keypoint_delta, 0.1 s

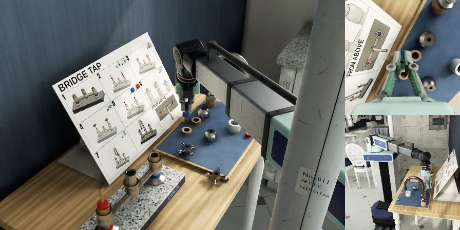R 47 650 1035, 0 95 32, 100 0 -1, 7. Camera 724, 0 55 83, 100 0 0

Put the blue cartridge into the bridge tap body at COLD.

R498486492506501500492501500
